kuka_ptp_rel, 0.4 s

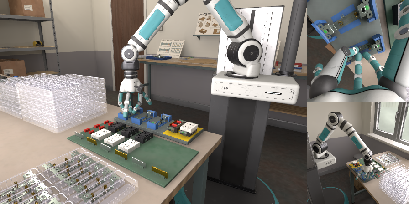R joints 58 31 110 6 40 25, 338 -416 784, 6 5 -100, 3 -100 -4, 10, tips 0 -9 147, 111 -36 129, 13 18 147, -4 7 147, -111 -36 130. Torso joints 573. Base. Camera 1071 61 1103, -85 -43 -30, -45 89 0

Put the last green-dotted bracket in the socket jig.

GRIP(24.8)
SET_thumb({thumb_x 0.0, thumb_y -24.7, thumb_z 3.9})
SET_ring({ring_x -11.5, ring_y 22.5, ring_z 9.0})
